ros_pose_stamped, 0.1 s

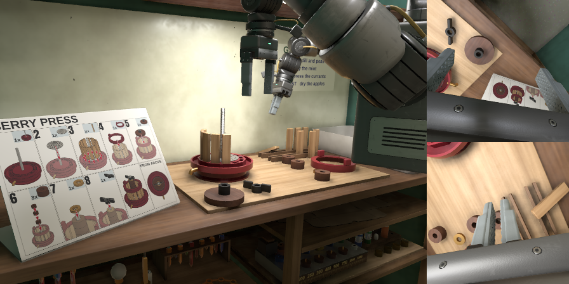R 546 -406 1020, 17 33 -93, 72 -68 -11, 9. L 363 134 1132, 0 0 -100, 0 100 0, 110. Base. Camera 14 876 1169, 53 -83 -20, -84 -54 2
right_pose: {position: {x: 0.5456, y: -0.4058, z: 1.0203}, orientation: {x: -0.905, y: -0.381, z: -0.144, w: 0.124}}
right_gripper: {position: 0.0090}
left_pose: {position: {x: 0.3626, y: 0.1338, z: 1.1321}, orientation: {x: -0.001, y: 1.000, z: 0.000, w: 0.000}}
left_gripper: {position: 0.1100}
base: {forward: 0.0000, left: 0.0000, turn_left: 0.000}

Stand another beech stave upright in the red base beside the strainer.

right_pose: {position: {x: 0.5465, y: -0.4076, z: 1.0183}, orientation: {x: -0.951, y: -0.249, z: -0.124, w: 0.138}}
right_gripper: {position: 0.0419}
left_pose: {position: {x: 0.3627, y: 0.1342, z: 1.1320}, orientation: {x: -0.001, y: 1.000, z: 0.000, w: 0.000}}
